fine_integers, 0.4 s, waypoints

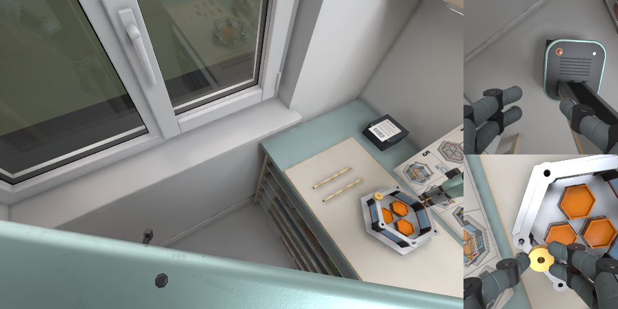R 459 -593 138, 0 0 -100, -44 90 0, 17, tips 0 -19 145, 12 15 146, -12 15 147. L 131 239 107, 0 0 -100, 0 -100 0, 38, tips 0 28 146, 12 -27 147, -12 -27 147. Base. Camera 118 8 826, 51 8 -86, 15 -99 0
45900,-59263,13812,-7014,30621,-42,1732,0,-1909,14523,1151,1532,14631,-1151,1532,14681,13115,23945,10680,-31387,-9,3,3835,0,2845,14566,1151,-2700,14660,-1152,-2700,14660,0,0,0

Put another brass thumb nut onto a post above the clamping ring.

46984,-61863,12534,-12167,28972,-32,256,0,-778,14115,1151,666,14331,-1151,560,14306,13108,23960,10676,-31397,-10,8,3837,0,2819,14560,1152,-2675,14695,-1151,-2675,14695,1,-8,1
